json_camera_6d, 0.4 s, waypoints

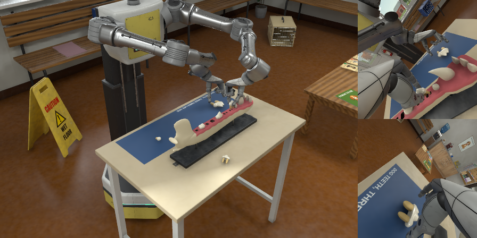R 212 -122 1956, 16 94 31, 80 -31 51, 65, tips 10 -4 134, 16 106 136, 7 47 80, -10 44 71. L 255 -84 1691, -18 90 40, 71 40 -58, 4, tips 16 -34 134, 17 -61 136, 7 -49 68, -11 -46 60. Base. Camera 1064, -1 -82 -57
{"right": {"position": [0.212, -0.122, 1.956], "rotation": [-0.572, -0.167, 0.803, 0.804, -0.306, 0.510], "gripper": 0.065, "thumb": [0.010, -0.004, 0.134], "index": [0.016, 0.106, 0.136], "middle": [0.007, 0.047, 0.080], "ring": [-0.010, 0.044, 0.071]}, "left": {"position": [0.255, -0.084, 1.691], "rotation": [0.680, -0.185, 0.710, 0.712, 0.399, -0.578], "gripper": 0.004, "thumb": [0.016, -0.034, 0.134], "index": [0.017, -0.061, 0.136], "middle": [0.007, -0.049, 0.068], "ring": [-0.011, -0.046, 0.060]}, "base": [0.000, 0.000, 0.000]}

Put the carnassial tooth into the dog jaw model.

{"right": {"position": [0.218, -0.094, 1.962], "rotation": [-0.562, -0.175, 0.808, 0.811, -0.310, 0.497], "gripper": 0.053, "thumb": [0.011, 0.004, 0.134], "index": [0.016, 0.098, 0.136], "middle": [0.007, 0.047, 0.080], "ring": [-0.010, 0.044, 0.071]}, "left": {"position": [0.255, -0.073, 1.694], "rotation": [0.610, -0.251, 0.752, 0.768, 0.421, -0.483], "gripper": 0.000, "thumb": [0.016, -0.045, 0.131], "index": [0.019, -0.049, 0.132], "middle": [0.007, -0.049, 0.068], "ring": [-0.011, -0.046, 0.060]}, "base": [0.000, 0.000, 0.000]}
